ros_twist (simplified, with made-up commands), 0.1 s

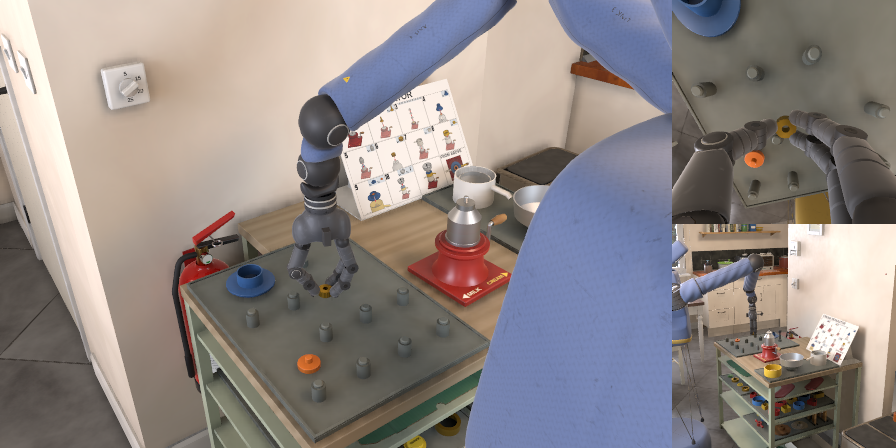R 674 158 103, 0 0 -100, -15 -99 0, 15, tips 0 -20 176, 15 16 177, -15 18 178. Base. Camera -288 521 849, 80 -33 -51, -39 -92 -3

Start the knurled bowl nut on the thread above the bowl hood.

twist: {linear: {x: 0.021, y: -0.213, z: 0.100}, angular: {x: -0.01, y: -0.01, z: 0.53}}
gripper: {position: 0.000}
thumb: {thumb_x: 0.000, thumb_y: 0.000, thumb_z: 0.000}
index: {index_x: 0.000, index_y: 0.000, index_z: 0.000}
middle: {middle_x: 0.000, middle_y: 0.000, middle_z: 0.000}
cmd_vel: {linear: {x: 0.000, y: 0.000}, angular: {z: 0.00}}
